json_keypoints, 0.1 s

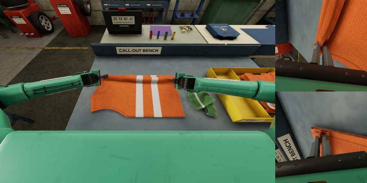R 614 -292 838, 73 1 -68, -68 0 -73, 7. L 642 300 836, 73 1 -68, -68 1 -73, 7. Base. Head 0 56. Camera 126 0 1394, 56 0 -83, 0 -100 0
{"right": {"points": [526.6, -292.9, 919.7, 623.6, -292.3, 847.7, 604.9, -292.2, 827.7]}, "left": {"points": [554.7, 298.2, 917.8, 633.3, 299.7, 826.1, 651.7, 299.6, 845.9]}, "base": [0.0, 0.0, 0.000], "head": [0.001, 0.978]}

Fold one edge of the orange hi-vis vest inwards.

{"right": {"points": [528.4, -292.1, 921.7, 632.5, -292.4, 857.0, 597.8, -292.0, 820.6]}, "left": {"points": [556.4, 298.2, 919.8, 626.2, 299.8, 819.0, 660.7, 299.5, 855.3]}}
